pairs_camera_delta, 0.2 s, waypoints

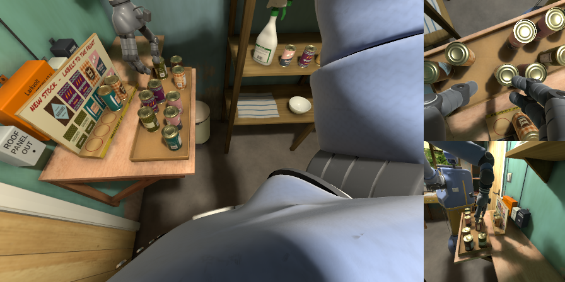R -232 -289 602, 17 63 76, -38 75 -53, 55, tips 0 -40 176, 15 38 178, -15 37 178. Base. Camera 499, 0 -54 -84

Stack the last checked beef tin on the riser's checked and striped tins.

position x=+13 y=-4 z=+4 rotation rx=+0.9 ry=-12.3 rz=-16.5 grip=+1 thumb thumb_x=+0 thumb_y=+0 thumb_z=+0 index index_x=+0 index_y=+1 index_z=+0 middle middle_x=+0 middle_y=+0 middle_z=+0 | base forward=+0 left=+0 turn_left=+0.0
